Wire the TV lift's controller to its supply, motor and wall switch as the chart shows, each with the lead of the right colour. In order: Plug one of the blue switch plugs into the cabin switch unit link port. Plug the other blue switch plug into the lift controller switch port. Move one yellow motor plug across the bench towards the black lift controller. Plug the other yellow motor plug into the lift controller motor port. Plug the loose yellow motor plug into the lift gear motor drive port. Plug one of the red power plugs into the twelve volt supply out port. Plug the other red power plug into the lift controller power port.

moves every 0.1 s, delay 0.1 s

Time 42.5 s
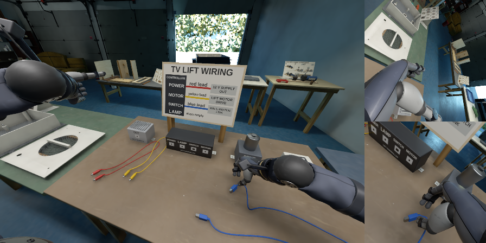C532 R555612326484599500502500600021t515529624i524565625m506565625r490541565l478539559e628573252 L420528361522510597590460483096t515512623i521394624m504394625r487393622l472396602e371537270 E519532

R505499504500483500500i500503501
R505500504500482500500
R505500504500482500500
R505501504500482500500
R505501503501483500500
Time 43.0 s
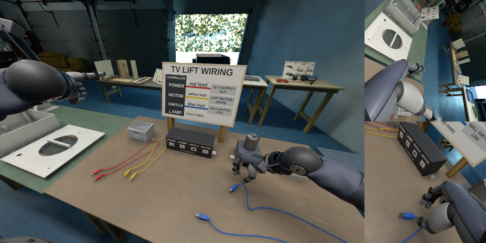C532 R558612328485599494468500595024t515527625i524567626m506567625r490540566l478539560e629572250 L420528361522510597590460483096t515512623i521394624m504394625r487393622l472396602e371537270 E519532

R504501503501484500500e500498501
R504500503500486500500
R502500502500489500500
R501501501500493500500
hold
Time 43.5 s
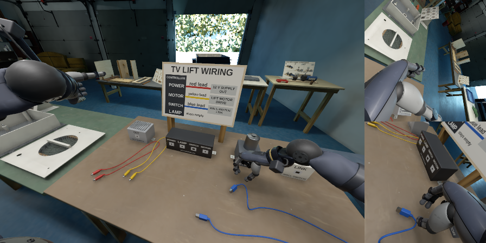C532 R560612329487599491443500582024t515527625i524567626m506567625r490540566l478539560e629572251 L420528361522510597590460484096t515512623i521394624m504394625r487393622l472396602e371537270 E519532

hold
hold
R498504498t500497500i500503500m500503500
R495509496
R492514493
